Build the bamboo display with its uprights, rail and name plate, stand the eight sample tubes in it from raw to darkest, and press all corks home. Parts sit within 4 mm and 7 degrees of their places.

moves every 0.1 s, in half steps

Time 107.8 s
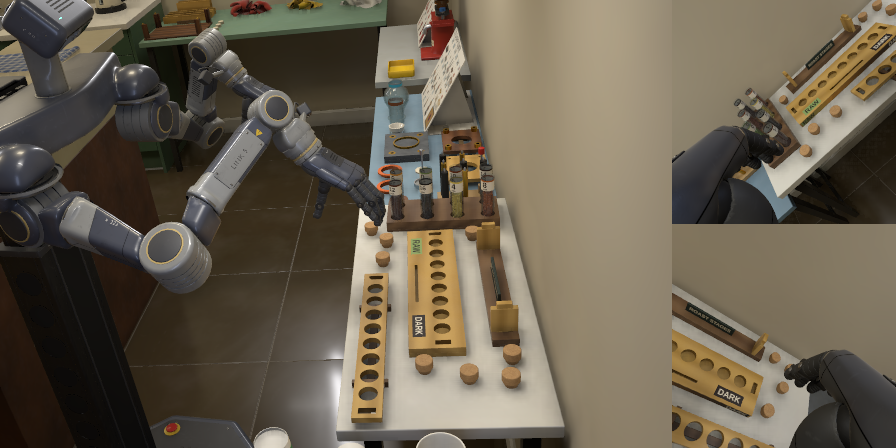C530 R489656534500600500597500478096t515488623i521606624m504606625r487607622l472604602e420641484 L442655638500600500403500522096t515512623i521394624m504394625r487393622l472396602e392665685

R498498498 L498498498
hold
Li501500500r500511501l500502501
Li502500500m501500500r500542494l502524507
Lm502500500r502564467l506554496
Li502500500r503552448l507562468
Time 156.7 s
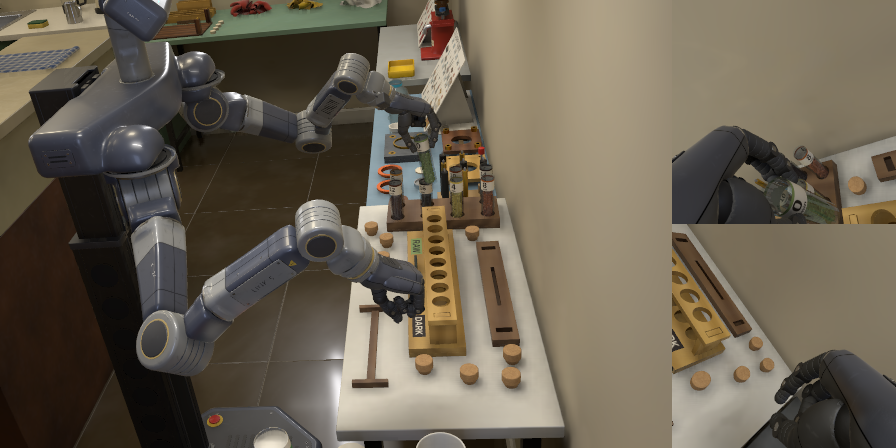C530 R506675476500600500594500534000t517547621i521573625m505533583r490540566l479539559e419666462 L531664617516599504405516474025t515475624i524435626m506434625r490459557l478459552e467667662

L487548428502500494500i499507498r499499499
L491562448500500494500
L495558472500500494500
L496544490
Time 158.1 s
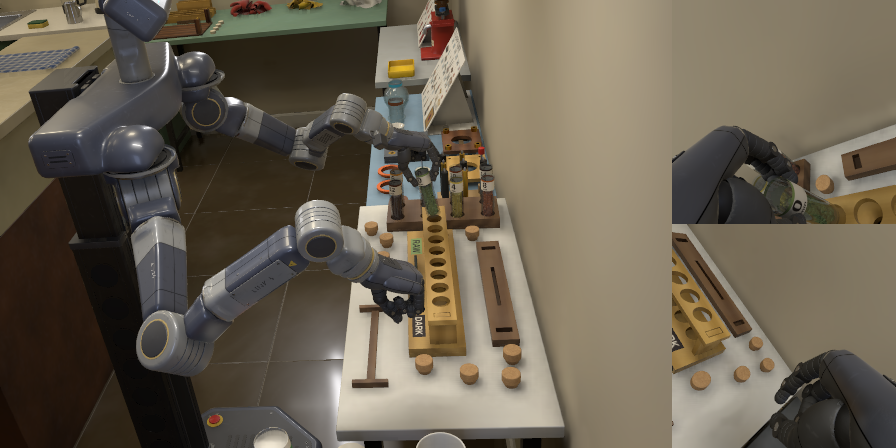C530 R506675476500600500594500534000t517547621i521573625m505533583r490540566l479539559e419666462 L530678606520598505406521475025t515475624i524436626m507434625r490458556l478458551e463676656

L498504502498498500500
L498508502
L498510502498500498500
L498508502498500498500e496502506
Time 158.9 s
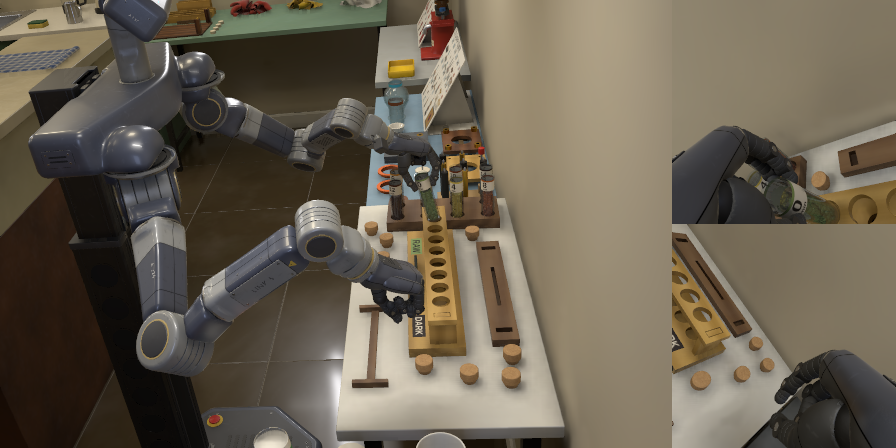C530 R506674476500600500594500534000t517547621i521573625m505533583r490540566l479539559e419666462 L530682606519598504405519473025t515475624i524436626m507434625r490458556l478458551e462677656

L516518506494500518500
L526530510494500524500
L524542510494500522500
L516550506494500516500
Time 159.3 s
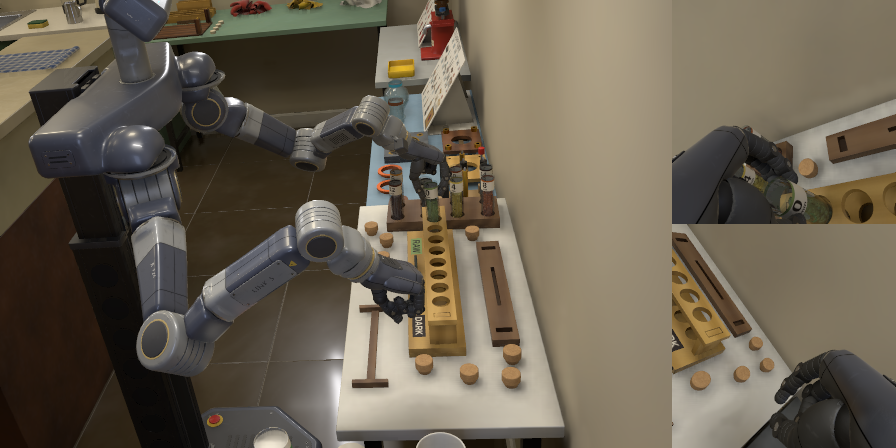C530 R506675476500600500594500534000t517547621i521573625m505533583r490540566l479539559e419666462 L534690608503600499404502473025t515475624i524436626m507434625r490458556l478458551e463676655

L508546504496500508500
R496498502 L502532502500502502500
L498520502
L498512502500500498500
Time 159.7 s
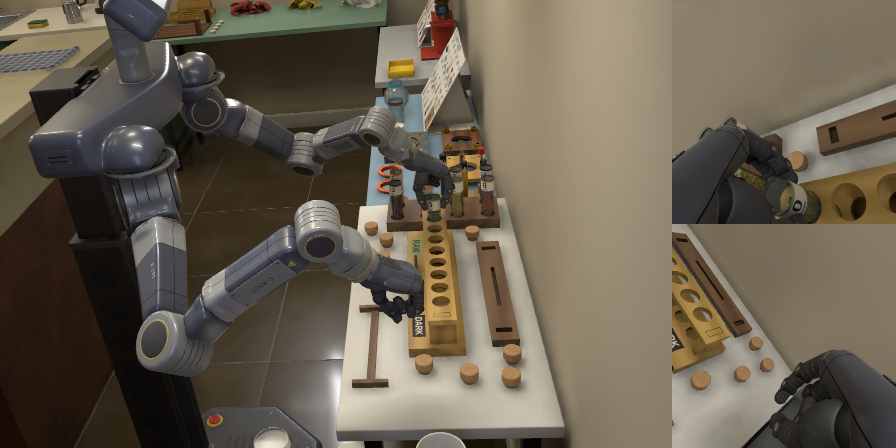C530 R506675476500600500594500534000t517547621i521573625m505533583r490540566l479539559e419666462 L535696608500600499404500474025t515475624i524436626m507434625r490458556l478458551e461679654

L498510502
L496510502e498500504
L498512502
L498514502
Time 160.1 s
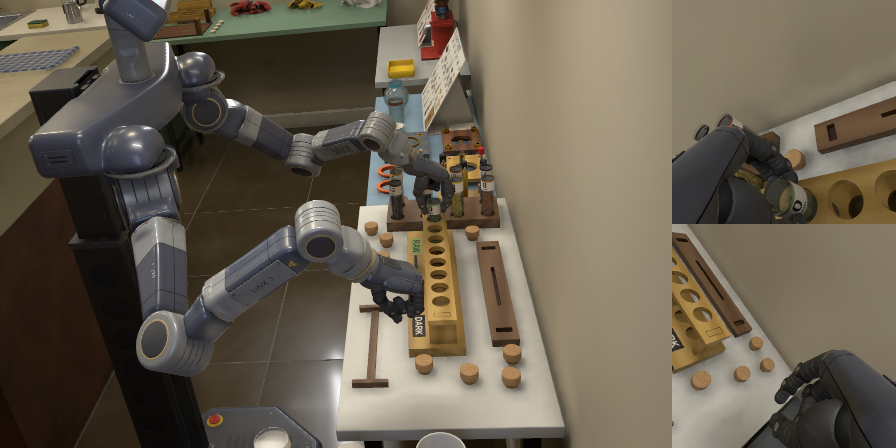C530 R506675476500600500594500534000t517547621i521573625m505533583r490540566l479539559e419666462 L535699608501600498404500474025t515475624i524436626m507434625r490458556l478458551e460679655

L498512502
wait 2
L498500502t501491498i499505498m500503499r500499500
L498498502t500497500i500502500m500501500
Lt500501500i500499500m500499500r500501500
Lt500502500i500498500m500498500r500501500
L498498502t500503500i500497500m500497500
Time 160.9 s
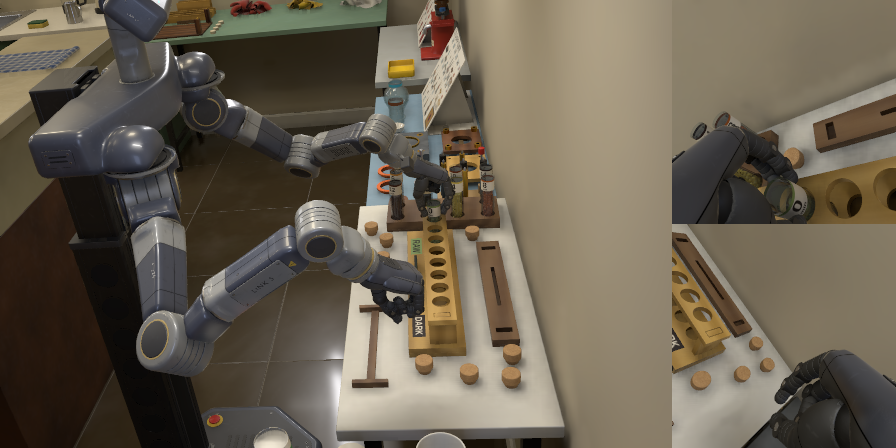C530 R506675476500600500594500534000t517547621i521573625m505533583r490540566l479539559e419666462 L535700608501600498404500473028t515477624i524434626m507433625r490458556l478458551e460680655

L498492502t500504500i500496500m500496500
L498468502t500509500i500488500m500490500r500501504l500501501
L498444502t500507500l501502505
L500426504r500501507l500501504
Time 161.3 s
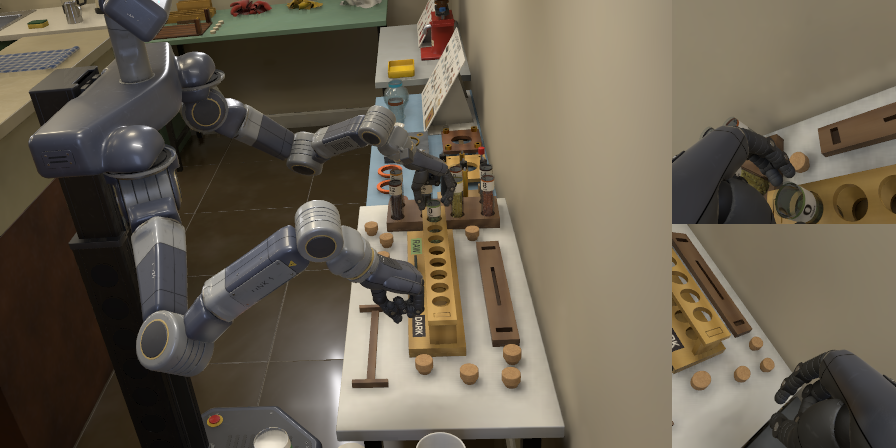C530 R506675476500600500594500534000t517547621i521573625m505533583r490540566l479539559e419666462 L535694608501600498404500473045t515484624i524424626m507424625r490459559l478460553e462678655

L504420510t500501500l500501503e534454503
L515432530m500499500r500500504l500500502
L529454557r500500502
L541488575502500502500r500500502l501500502
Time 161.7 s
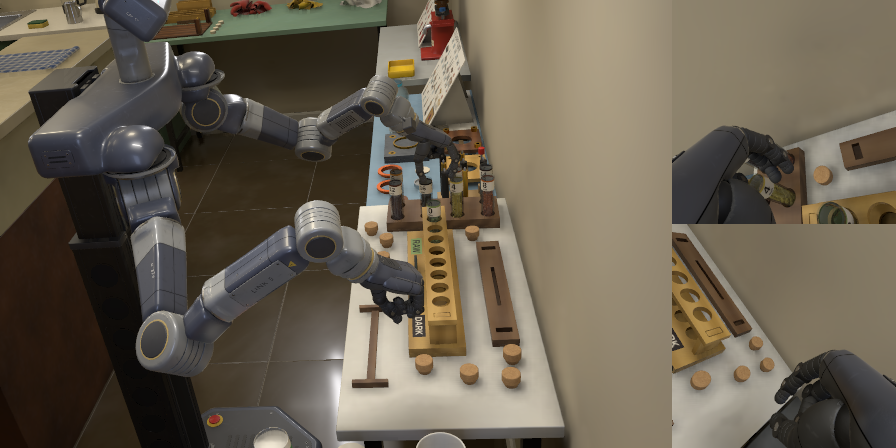C530 R506675476500600500594500534000t517547621i521573625m505533583r490540566l479539559e419666462 L539680614501600499404500473048t515485624i524421626m507422625r490460564l478460557e467669657

R498498504 L546516585
L546528585l500500502
L543530579
L529530559e490500518
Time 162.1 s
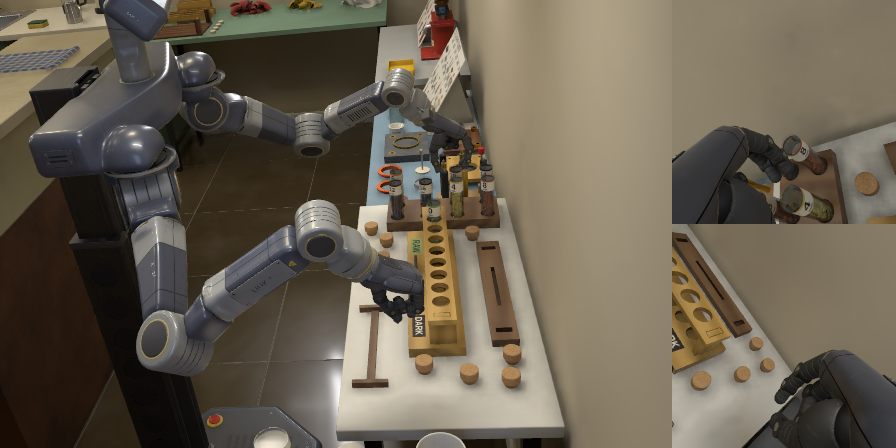C530 R506675477500600500594500534000t517547621i521573625m505533583r490540566l479539559e419666462 L550685632500600499404499473048t515485624i524421626m507422625r490460566l478460559e464669662

L517526534502498498500
L508516516
Ll501501501
hold
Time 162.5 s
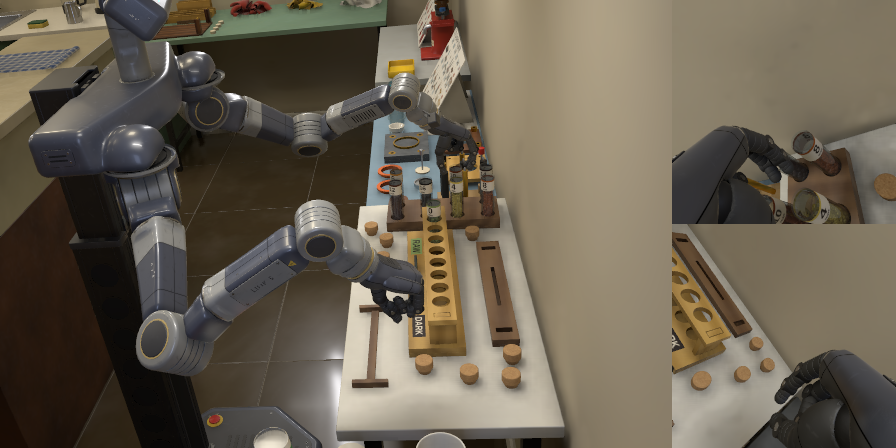C530 R506675477500600500594500534000t517547621i521573625m505533583r490540566l479539559e418666462 L552689637500600500404500473048t515485624i524421626m507422625r490460566l478461559e463670664

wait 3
L496498500
hold
L498498500
hold
hold
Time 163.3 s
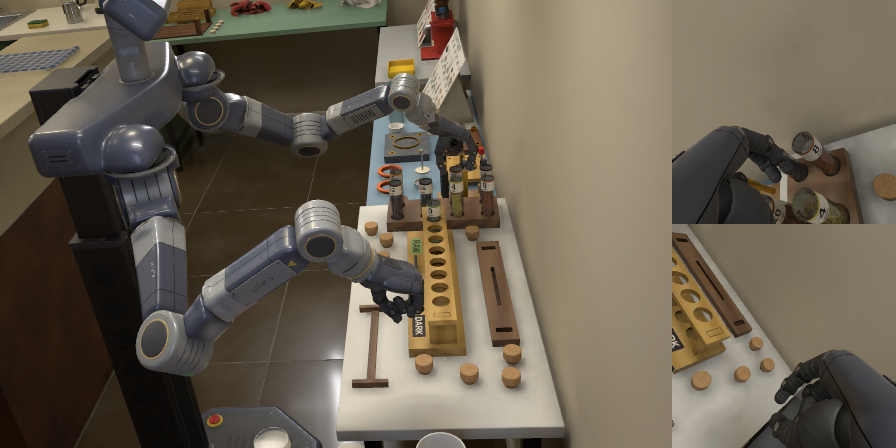C530 R506675477500600500594500534000t517547621i521573625m505533583r490540566l479539559e419666462 L552688637500600500404500473048t515485624i524421626m507422625r490460566l479461560e463670664

hold
L498518500t500495500i500506500m500505500
L498538500498502500500
L498546502t500495500
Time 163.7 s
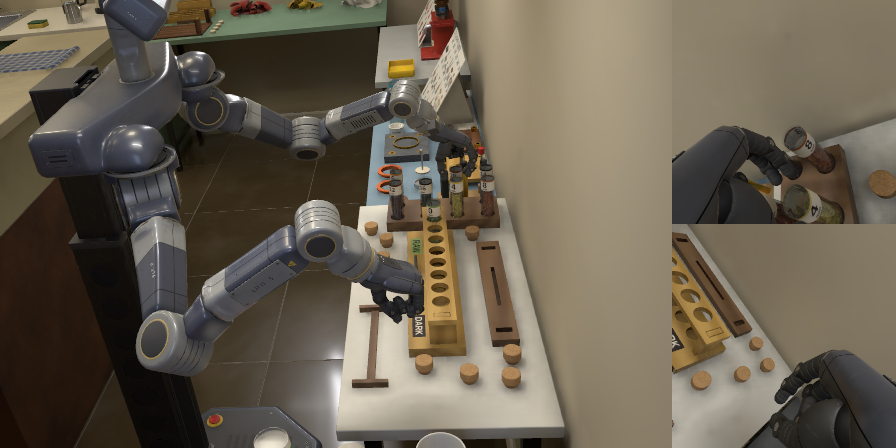C530 R506675477500600500594500534000t517547621i521573625m505533583r490540566l479539559e419666462 L552693636500600500404500473041t515482625i524425626m507425625r490460566l479461560e462672663

L498544502t500495500i500506500m500504500
L498536502t500496500i500506500m500504501
L498526502t500496500i500506500m500504501
L498512502t500495500i500506500m500505500
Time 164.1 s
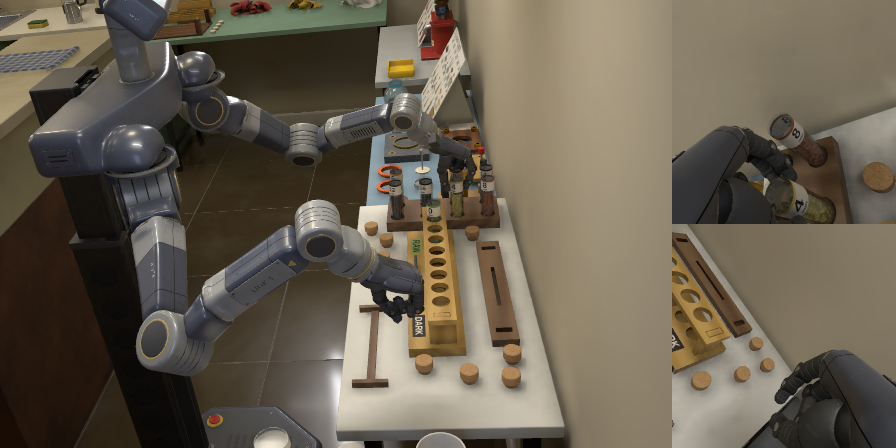C530 R506675477500600500594500534000t517547621i521573625m505533583r490540566l479539559e419666462 L552701637500600500404500473030t515476625i524433626m507430626r490460566l479461560e459676663

Lt500495500i500506500m500506500
Lt500500499i499501500m500506500
Lt500498499i499503499m500501499
Lt501493499i499504499m500501499l500500499
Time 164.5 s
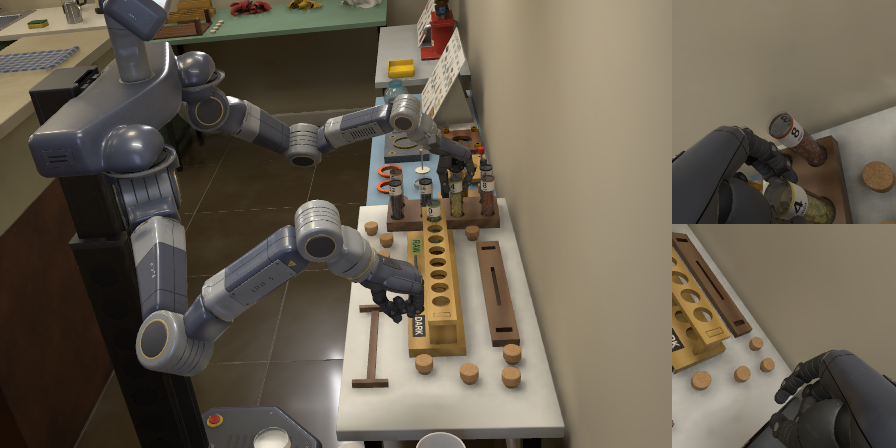C530 R506675477500600500594500534000t517547621i521573625m505533583r490540566l479539559e419666462 L552701637500600500404500473027t515477624i524435626m507434626r490460566l479461560e459676663

L498494500t501487498i499506498m500502498r500500497l500500498
L498472500t501489498l501500497
L498444500m499504499r500500497e518472508
L496422500502500498500r500500497l501499497
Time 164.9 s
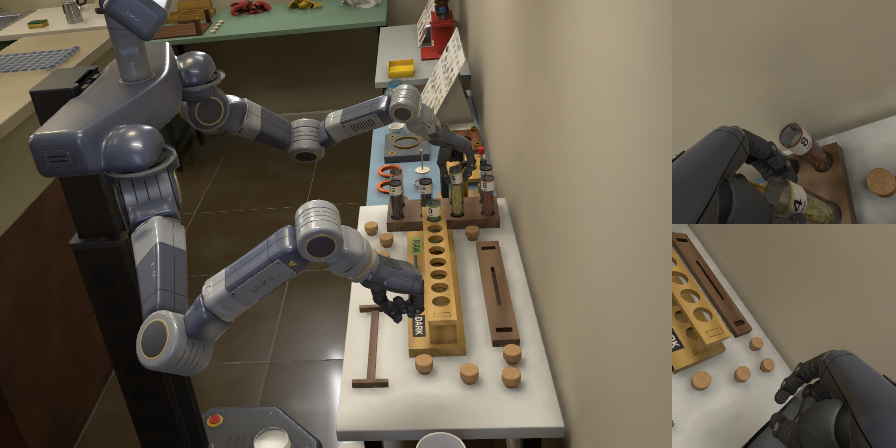C530 R506675477500600500594500534000t517547621i521573625m505533583r490540566l479539559e419666462 L552693636500600500404500473025t515474624i524435625m506434625r490460563l479461557e461673663

L492408496502500494500r500500497
L484406478502500492500t500490498i499507499l500500498
L475414460502500492500r500500497l500500498
L465432441502500494500t500489497m500504498l500500498e522476486
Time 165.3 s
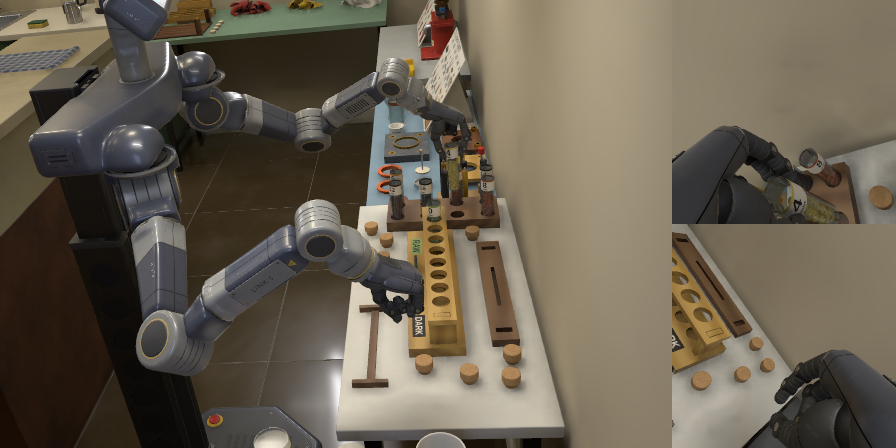C530 R506675477500600500594500534000t517547621i521573625m505533583r490540566l479539559e419666462 L548674630506600501404507473025t514474624i524435626m506434625r490460559l479460554e466667663

L457448429502500494500i499507498m500505498r500499497l500499498e522482480
L451458421502500494500t501488497l500499498e520488474
L451462419502500494500e523488466
L451464419502500494500r500499499l500499499e525484458
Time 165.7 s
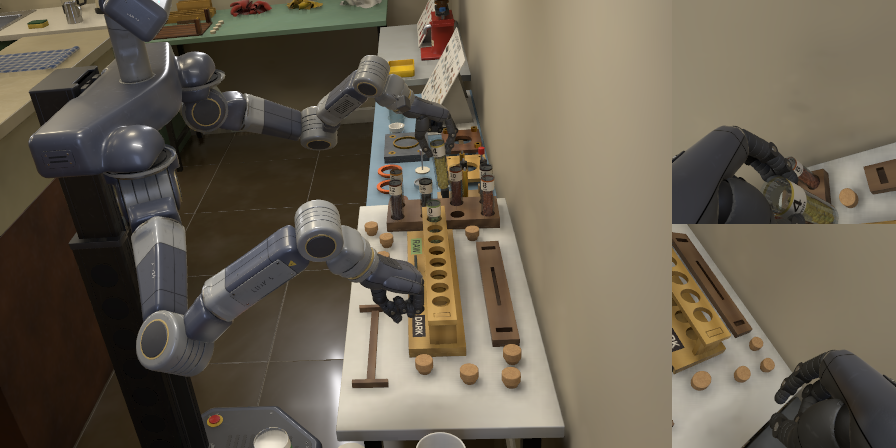C530 R506675477500600500594500534000t517547621i521573625m505533583r490540566l479539559e419666462 L539665612512599503404512474025t514474624i524435626m506434625r490459557l478459552e470663658

L451470419502500494500i499507498l500499499e523486456
L455490425502500494500e517496458
L461516435500500494500r499498499e507510464
L473548457500500494500
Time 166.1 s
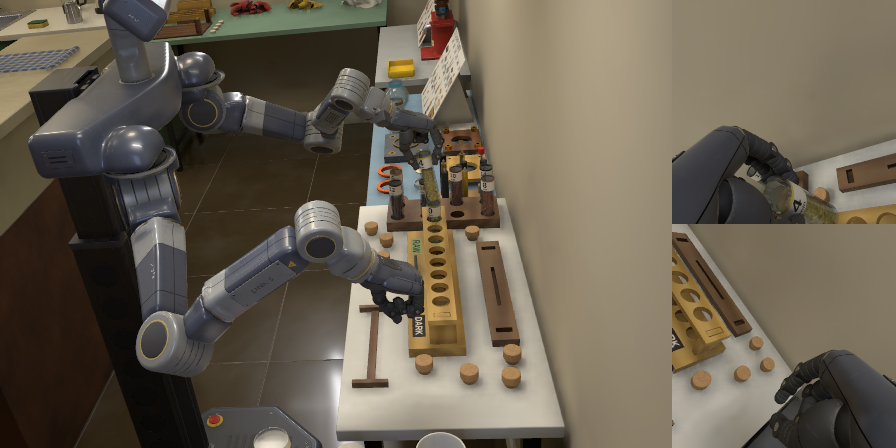C530 R506675476500600500594500534000t517547621i521573625m505533583r490540566l479539559e419666462 L530665596517598504405517474025t514474624i524435626m506434625r490458556l478458551e474663649

L484570480502500494500
L492566496
L496548502500502498500
L498524502
